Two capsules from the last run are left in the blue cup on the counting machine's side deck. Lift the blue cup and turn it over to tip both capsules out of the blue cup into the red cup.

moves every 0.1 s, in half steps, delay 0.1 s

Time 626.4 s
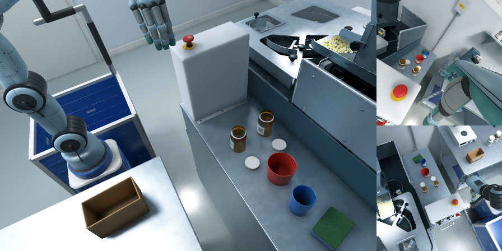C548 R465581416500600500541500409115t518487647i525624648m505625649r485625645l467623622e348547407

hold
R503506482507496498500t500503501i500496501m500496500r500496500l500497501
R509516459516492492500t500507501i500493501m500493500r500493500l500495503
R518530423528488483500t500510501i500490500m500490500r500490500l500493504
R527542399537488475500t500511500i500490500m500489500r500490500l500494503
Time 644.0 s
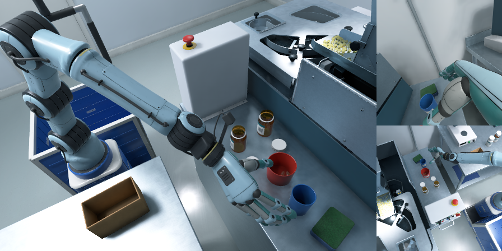C548 R529640316580560507509500400115t518487647i525624648m504624650r485625645l467623623e392558384

done
